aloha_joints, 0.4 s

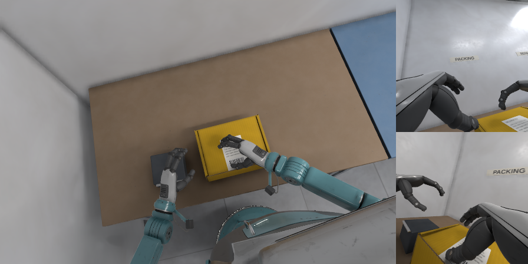R joints 4 16 -47 100 19 -13 25, 364 76 141, 19 70 -69, 79 30 53, 69, tips 15 5 124, 21 89 125, 4 89 125. L joints -26 46 -19 112 40 25 20, 359 212 201, 61 -64 -47, -68 -11 -73, 70, tips 15 -4 124, 21 -89 126, 4 -89 125. Torso joints 487. Base. Camera 131 133 1096, 34 2 -94, -22 -97 -10
[-0.455, 0.812, -0.326, 1.959, 0.699, 0.442, 0.353, 0.73, 0.015, -0.004, 0.124, 0.021, -0.089, 0.126, 0.004, -0.089, 0.125, 0.068, 0.281, -0.826, 1.744, 0.324, -0.223, 0.429, 0.72, 0.015, 0.005, 0.124, 0.021, 0.089, 0.125, 0.004, 0.089, 0.125, 0.487, 0.000, 0.000, 0.000]

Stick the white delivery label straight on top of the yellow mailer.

[-0.455, 0.808, -0.324, 1.960, 0.699, 0.440, 0.351, 0.73, 0.015, -0.005, 0.124, 0.021, -0.089, 0.126, 0.004, -0.090, 0.125, 0.086, 0.280, -0.837, 1.714, 0.334, -0.207, 0.431, 0.73, 0.015, 0.004, 0.124, 0.021, 0.089, 0.125, 0.004, 0.089, 0.125, 0.487, 0.000, 0.000, 0.000]
